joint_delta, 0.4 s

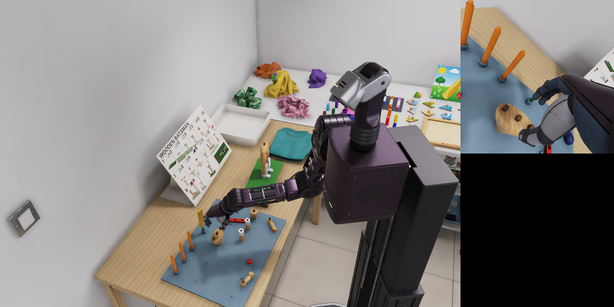R joints 2 17 -3 86 -6 -57 41, 458 -295 110, 0 -1 -100, 85 -52 0, 49, tips 12 8 104, 20 70 106, 5 70 105, -9 34 55, -19 34 49. Torso joints 851. Base. Camera 392 758 1335, -1 -77 -63, -99 8 -8

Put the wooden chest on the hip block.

R506484494455478537512499t500500500i500500500m500500500r500500500l500500500 B500500500
